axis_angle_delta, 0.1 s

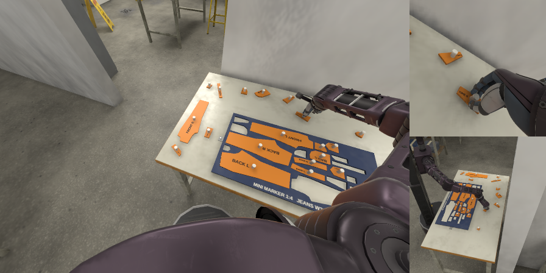R 498 -540 823, 0 0 -100, 62 -78 0, 11, tips 13 26 104, 20 49 106, 5 50 105, -8 33 55, -18 32 50. Base. Camera 119 -13 1342, 53 -7 -85, -14 -99 0

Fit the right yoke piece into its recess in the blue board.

position: 0.0 0.0 -0.3; rotation: 0.09 -0.98 -0.17 0.1; gripper: 0.4; thumb: 0.0 0.2 0.1; index: 0.0 -0.6 0.0; middle: 0.0 -0.5 0.0; ring: 0.0 0.0 0.0; little: 0.1 0.0 -0.1
base: 0.0 0.0 0.0
